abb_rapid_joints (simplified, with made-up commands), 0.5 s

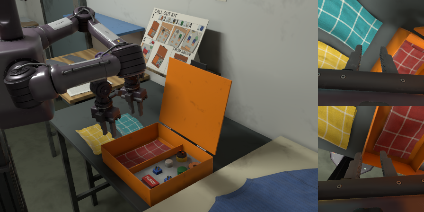R joints 99 10 -111 117 -67 -4 -24, 329 14 910, 5 4 -100, 64 -77 0, 34. L joints 101 30 -117 100 -68 1 19, 483 141 909, 7 5 -100, 64 -77 0, 34. Torso joints 759. Base. Camera 134 -1228 1646, 28 85 -45, 94 -34 -6
T_ROB_R: MoveAbsJ [99.0,9.7,-111.1,116.7,-67.3,-4.2,-24.3], v10, fine, tool0;
T_ROB_R: g_MoveTo 34.4;
T_ROB_L: MoveAbsJ [101.3,30.0,-117.4,100.5,-68.3,0.7,18.7], v10, fine, tool0;
T_ROB_L: g_MoveTo 34.5;
Set_torso [759.2];
Set_base [0.0,0.0,0.0];

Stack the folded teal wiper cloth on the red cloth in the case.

T_ROB_R: MoveAbsJ [99.7,1.8,-111.6,106.6,-65.6,1.8,-45.6], v100, fine, tool0;
T_ROB_L: MoveAbsJ [101.5,48.4,-118.0,109.6,-70.2,-1.2,29.2], v200, fine, tool0;
Set_base [0.0,-0.1,0.0];
